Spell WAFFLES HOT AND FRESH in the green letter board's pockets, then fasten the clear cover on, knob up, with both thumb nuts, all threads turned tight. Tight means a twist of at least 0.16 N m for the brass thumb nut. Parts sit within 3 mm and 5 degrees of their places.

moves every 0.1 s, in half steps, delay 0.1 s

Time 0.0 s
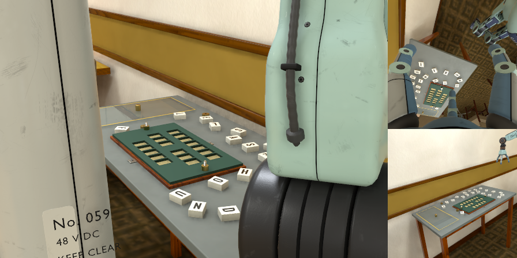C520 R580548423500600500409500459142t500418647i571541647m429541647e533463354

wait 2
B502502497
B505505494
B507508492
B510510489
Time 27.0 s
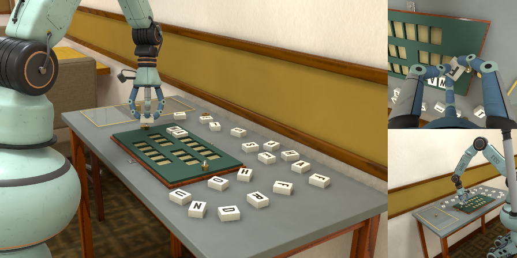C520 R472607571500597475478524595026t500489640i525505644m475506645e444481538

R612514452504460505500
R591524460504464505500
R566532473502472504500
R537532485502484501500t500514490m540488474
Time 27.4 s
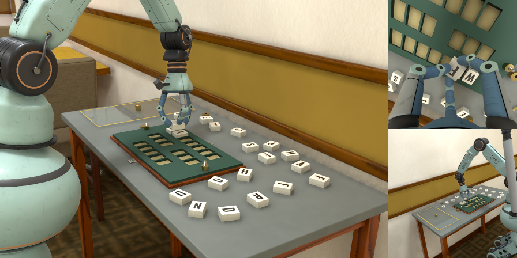C520 R493611562502598479452519586026t500489640i525505644m475506645e454486535

R515526495
R503514499
hold
hold
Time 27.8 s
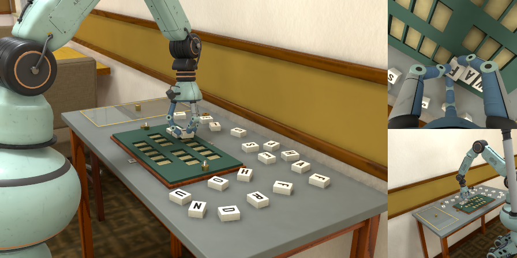C520 R497616561503598479448519583026t500489640i525505644m475507645e456488536

hold
hold
R498504499499502494500
R498506499496504491500
R497508501497504493500
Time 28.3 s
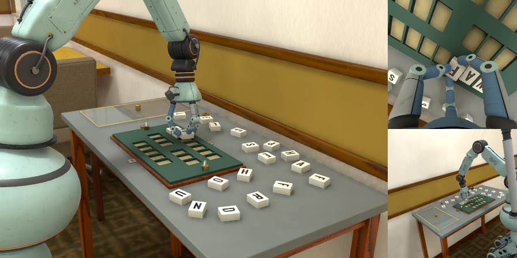C520 R497616561505598479450521584026t500489640i525505644m475507645e456488536

R500508500
R504506498
R506504499t500511493i468489482m530487482
R503504499497500493500t500504498i488496496m512496496
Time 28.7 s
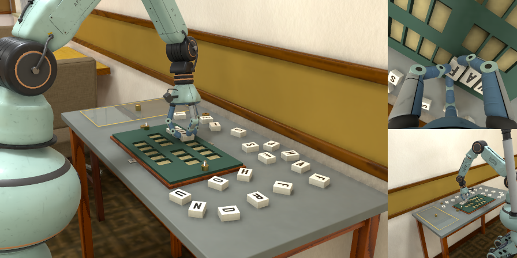C520 R497618561506597478451523584026t500489640i525505644m475506645e456489537

R497506501494500487500t500499500i501500500m499501500
R494508501492500483500t500497500i502502500m498502500
R493508503493500484500t500495501i503502500m497502500
R494500501496500488500t500485504i505507501m494507501
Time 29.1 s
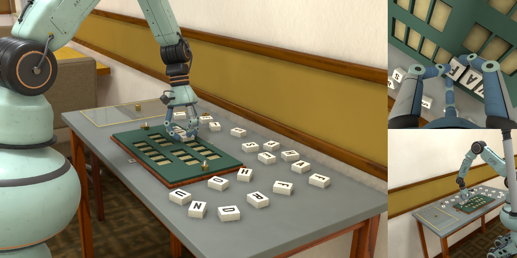C520 R497619561517595473454532583031t500486640i528505644m473507644e454489540

R497494501t500484505i507509502m493509502
R500486500t500486505i507511502m495512502
R500480500t500492503i505511502m500506501
R500486500t500495501i498506500m503501500
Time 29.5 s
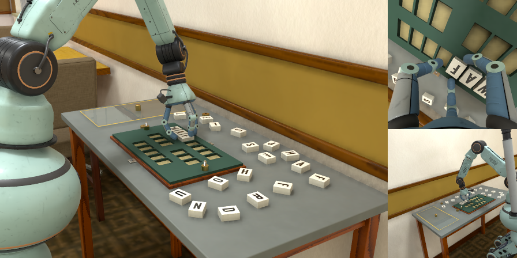C520 R497616561519594472455533583055t500469646i534517647m467518647e452487539

Ri496501500
Rt500499500i496498500m502499500
hold
R502498497t500495500i502501500m497502500
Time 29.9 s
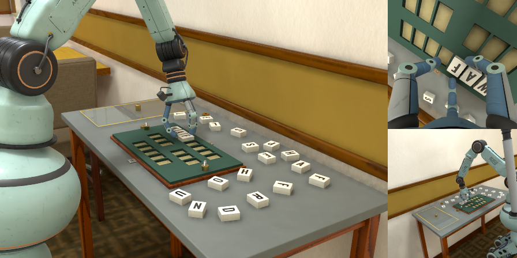C520 R497615561519594472455533583053t500466646i530518647m470517647e452487539

R509488485500506500500
R522480469500512500500
R541482445501520503500
R559486424501528503500
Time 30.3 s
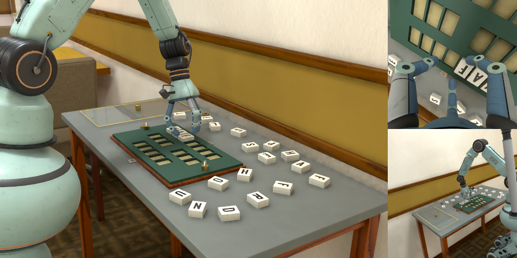C520 R501612554516594471462533587061t500462646i533519647m467519647e454485535

R571490405500532500500
R576494397500532500500
R578496393499532502500
R580498394499532502500
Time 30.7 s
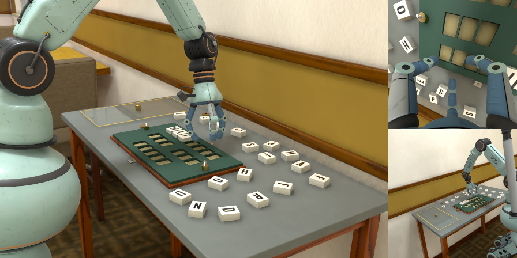C520 R517611533507595469484532593061t500461646i533519647m467519647e463486525

R579500396500532500500
R580502394500534500500
R577502395500532500500
R578504393500532500500
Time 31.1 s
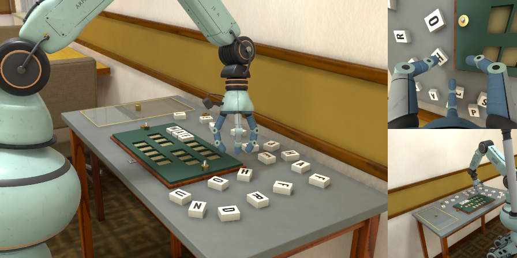C520 R534611510498595469507531595061t500461646i533519647m467519647e474492515

R580506394500534500500
R577510399500532500500
R564512412500528500500
R549514432498524499500
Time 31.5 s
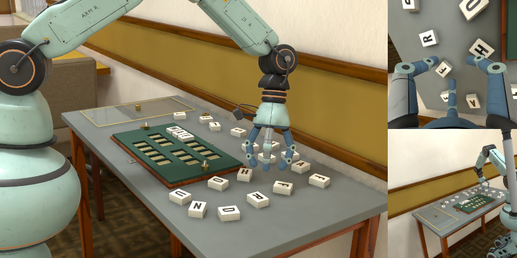C520 R550612489490595471528531591061t500461646i533519647m467519647e486503503

R532516456499516497500
R515518479499508497500
R506510494
R501504498500502500500
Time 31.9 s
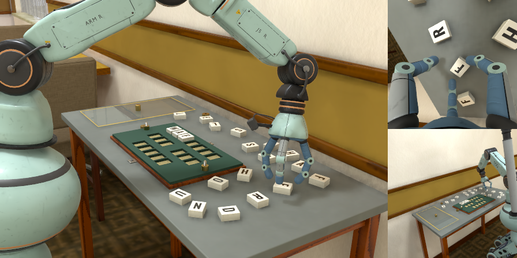C520 R554616482488595471536531588061t500461646i533519647m467519647e489509500

hold
hold
hold
R501510503
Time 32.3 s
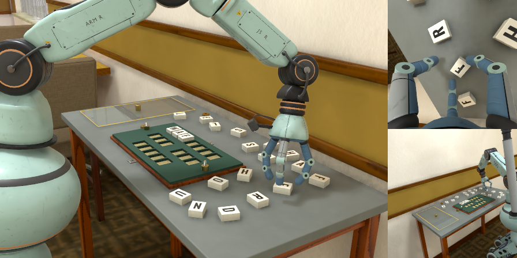C520 R554616482488595472537531588061t500461646i533519647m467519647e490509499

R501520503
R500522500
R500518500t500505500i495497500m505497500
R500512500t500511500i490494500m510494500
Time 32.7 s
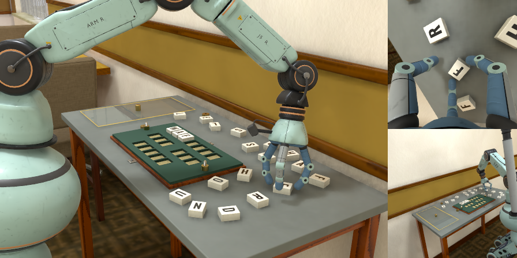C520 R554620483488595472537531588059t500463646i532519647m468518647e491512500

Rt500511500i490494500m510494500
Rt500511500i490494500m511494500
Rt500511501i500501500m500501500
Rt500505498i488495495m512495495
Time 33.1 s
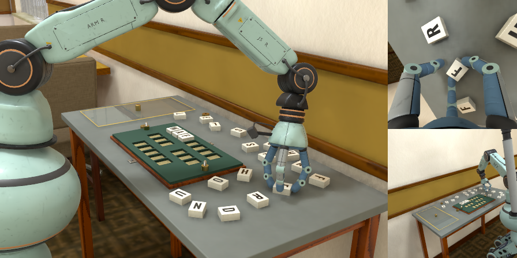C520 R554620483488595472537531588039t500477647i527513648m473513648e491512500

Rt500513492i473487485m527487485
Rt500522484i461480473m539480473
Rt500521486i459482471m541482471
Rt500517490
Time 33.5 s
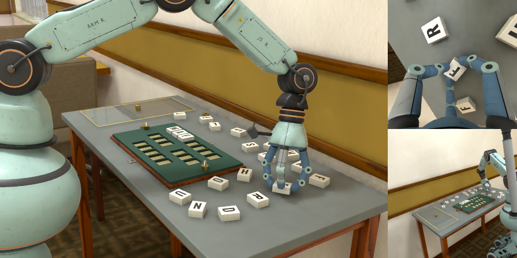C520 R554620483488595472537531588026t500489639i525506645m475506645e491512500

R499496502t500513492
R492486509500496500500
R484474523501490498500
R465474544503480499500
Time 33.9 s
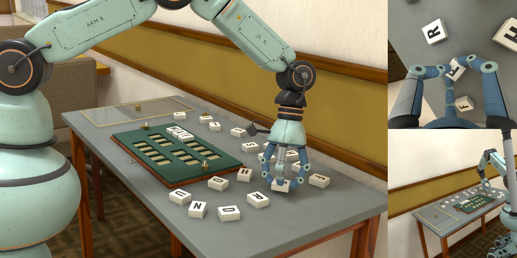C520 R553618485490595472534530589026t500489639i525506645m475506645e489508501

R449478567503472502500
R437484583505468503500
R431488592505466503500
R430492593505466503500
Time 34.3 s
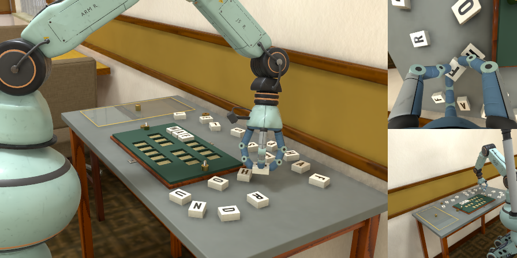C520 R540614502495596473512528595026t500489639i525506645m475506645e479497510

R429494595504466505500
R428494594504466505500
R429496595504466505500
R429498595504468505500
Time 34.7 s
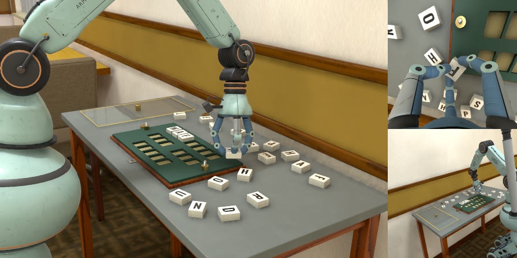C520 R524613522499597474486526596026t500489639i525506645m475506645e469489519

R429500595506466506500
R428502594506464506500
R431504592504466505500
R440506581501470506500
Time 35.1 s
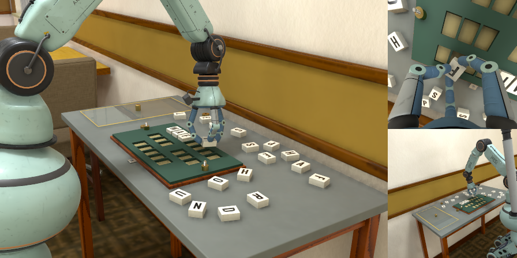C520 R509613543503597477461522589026t500489639i525506645m475506645e461486528

R454508563501476506500
R470510540502484504500
R484510523503490502500
R492506509502494501500
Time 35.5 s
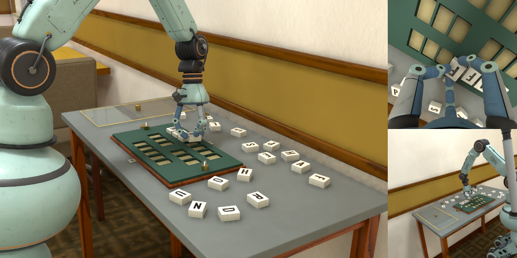C520 R502615553503598478448520583026t500489639i525506645m475506645e458487533

hold
hold
hold
hold
R503504499498502499500
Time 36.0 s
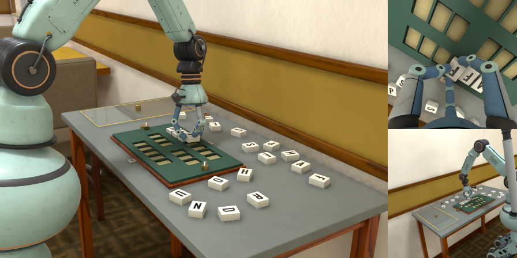C520 R501615553504598478448520583026t500489639i525506645m475506645e458487533

R504508498497502498500
R502508497
R501508498
R503506499
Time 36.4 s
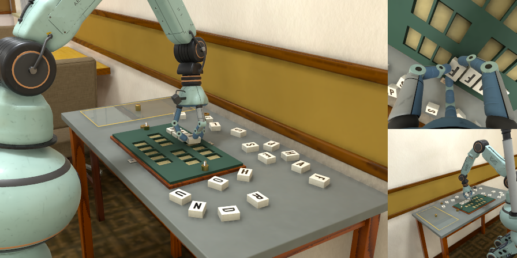C520 R502617552504597477449522583026t500489639i525506645m475506645e459488534

R506506499t500510494i468488481m532488481
R503506499497500493500t500503498i488496496m512496496
R497506501494500487500t500499500i501501500m499500500
R496506502493500481500t500497500i502502500m497501500
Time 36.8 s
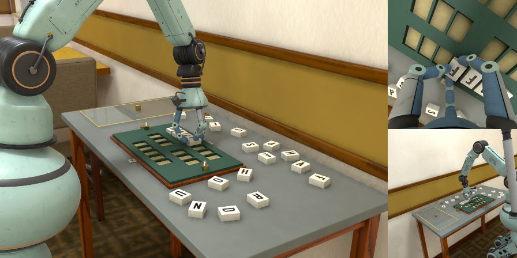C520 R502618553509596475450526582028t500489639i527506645m474506645e458489535

R494508501493500481500t500495501i503502500m496502500
R496502502t500485505i504507501m494508502
R497494501498500496500t500484506i506508502m493509502
R500486500t500486505i506510502m493510502
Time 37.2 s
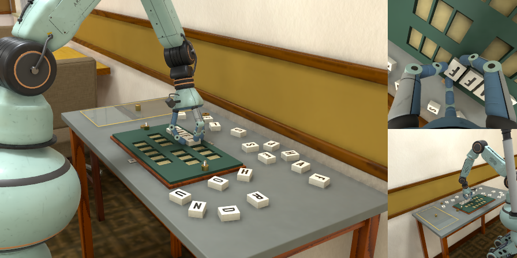C520 R502618553517594472452533581044t500475644i530511646m470511645e456488536

R500482500t500492503i504509502m495510502
R500486500t500495501i498504500m502504500
R500494500i496500500m504500500
hold
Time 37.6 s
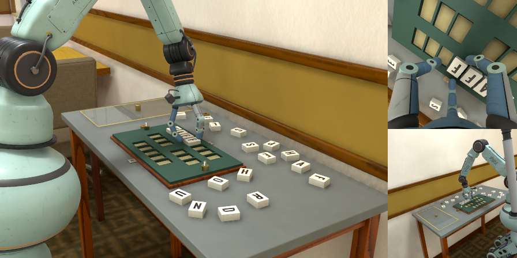C520 R502615553517594471452533581055t500467646i532518647m468518647e455486535

hold
R503490507500510500500t500495500i503502500m497502500
R506480513502524501500m497502500
R510482525502540501500
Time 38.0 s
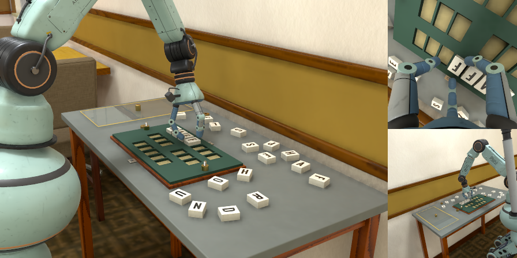C520 R502613554514595471459533585059t500463646i532519647m468519647e455486535

R517486537500556500500
R521490546500566500500
R522494551500570500500
R523498554502572501500
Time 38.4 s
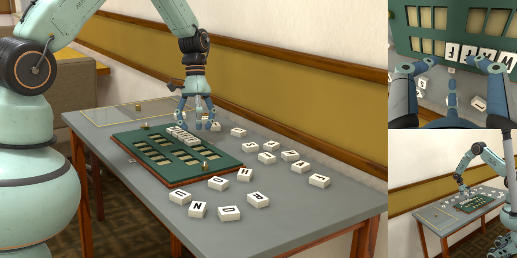C520 R506611563500595468502532595061t500461646i533519647m467519647e460494540

R522498556502574501500
R523498557503574499500
R522502559501574498500
R524504560501574498500
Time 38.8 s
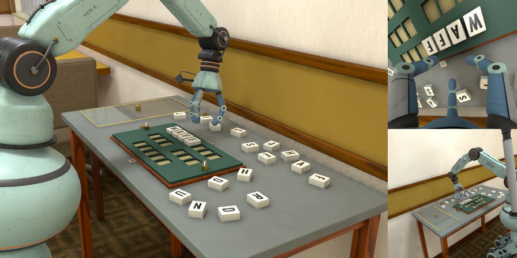C520 R510610576483595474552531580061t500461646i533519647m467519647e467505543

R524504560503574499500
R525506558503574499500
R523510557500572500500
R520514548500562500500
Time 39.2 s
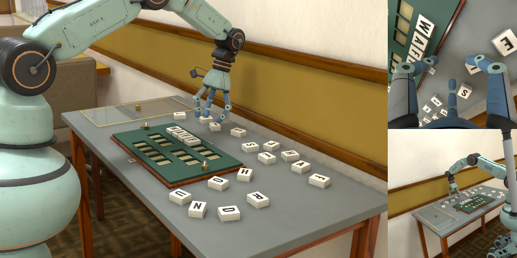C520 R515611589472595487586531541061t500461646i533519647m467519647e472517546

R515516537501550498500
R510516522503532499500
R505516510503516499500
R502510504501508498500
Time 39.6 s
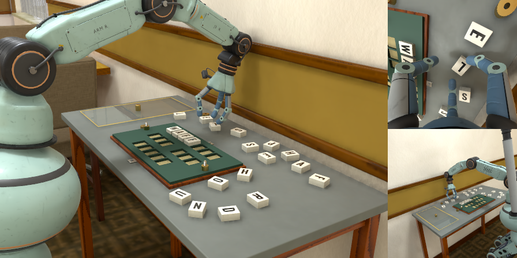C520 R517615595470595495594531517061t500461646i533519647m467519647e475523546

hold
hold
hold
hold
R499512497
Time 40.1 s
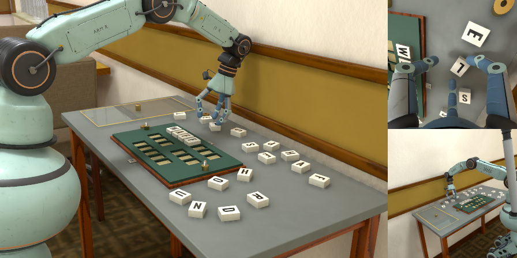C520 R517615595470595496594530516061t500461646i533519647m467519647e475523546

R500522496
R499524497
R500518500t500505500i495497500m505497500
R500510500t500511500i489494500m510494500
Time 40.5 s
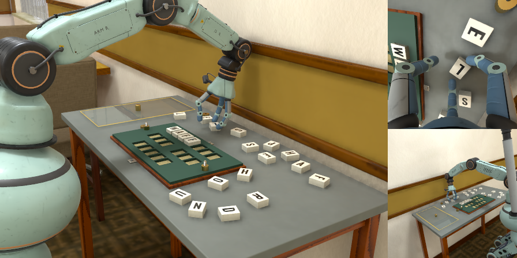C520 R517619595470595496594530516061t500461646i533519647m467519647e475524547

Rt500511500i489494500m510494500
Rt500511500i489494500m511494500
Rt500511500i500500499m500501499
Rt500505498i488494495m512495495
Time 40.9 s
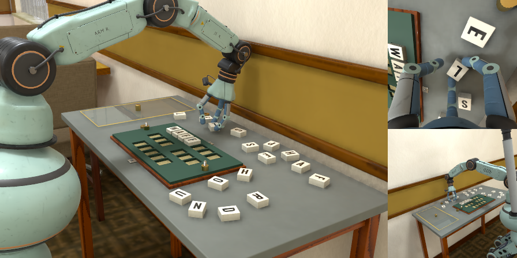C520 R517620595470595496594530516040t500475646i526513648m473513648e475525547

Rt500513492i473486485m527487485
Rt500522485i461480473m539480474
Rt500521486i459482470m541481471
Rt500514491i459485472
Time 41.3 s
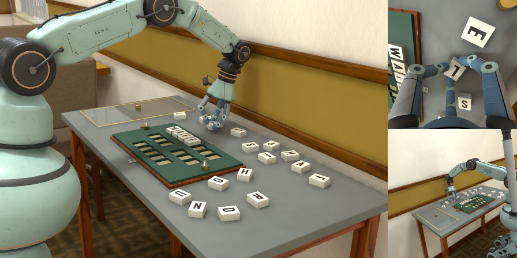C520 R517620595470595496594530516026t500489639i525506645m475506645e475525547

R500498500m541486473
R499484494500490500500i460486473
R498472485500478500500
R493470470503462499500
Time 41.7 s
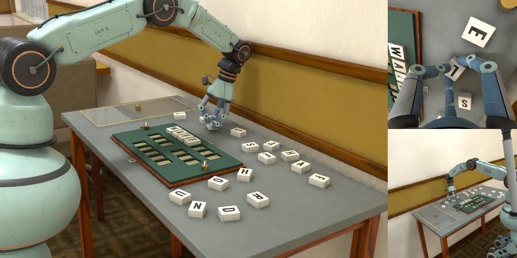C520 R517618594470595494593530521026t500488640i525505644m474505645e475522546

R488476455504446498500
R485480441504434498500
R485484434504428498500
R485488429506424499500
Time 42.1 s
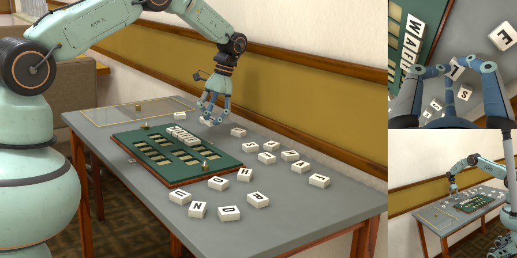C520 R514613583476596486577528557026t500488640i525505644m474505645e471510543

R483492428504424500500
R482496430504424500500
R484498431504424500500
R484498431503426502500
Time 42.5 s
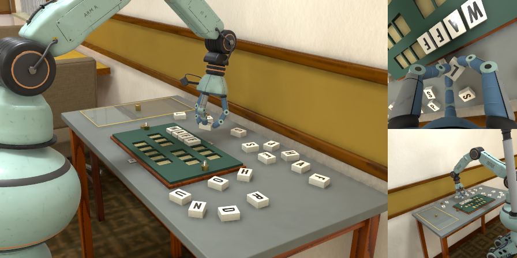C520 R511612567487597480534524591026t500488640i525505644m474505645e465497537

R484500431502426504500
R486502432502426504500
R486504435502426504500
R488506448502436504500
